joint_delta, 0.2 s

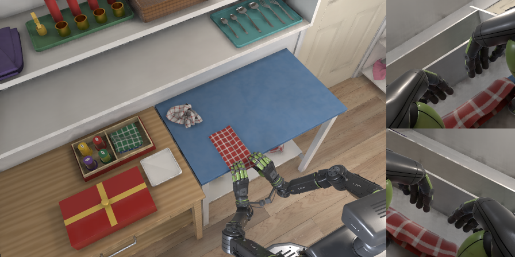R joints 50 12 -115 50 -83 -90 151, 571 -28 798, 94 34 0, -4 12 99, 69, tips 15 5 125, 21 88 126, 4 89 125, -13 89 122, -27 87 110. L joints 49 13 -114 52 -81 -91 146, 573 48 795, 97 -23 -1, 2 12 -99, 69, tips 15 -5 124, 21 -89 126, 4 -88 125, -12 -88 122, -28 -90 109. Torso joints 374. Base. Camera 55 513 2206, 49 -23 -84, -47 -88 -4

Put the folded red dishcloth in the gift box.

R506511500527499499485499t500500500i500500500m500499500r500499500l500503499 L504508500522499498487500t500500500i500500500m500500500r500501500l500500500 B500500500
